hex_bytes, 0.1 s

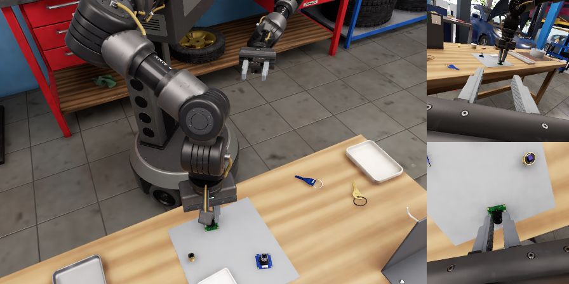R -34 642 404, 0 100 0, -98 0 -22, 16. L 95 539 810, -20 0 -98, -98 0 20, 46. Camera 1393, -3 71 71, 100 4 0

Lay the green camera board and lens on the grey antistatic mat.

800801800800800800A22800800800800800800940
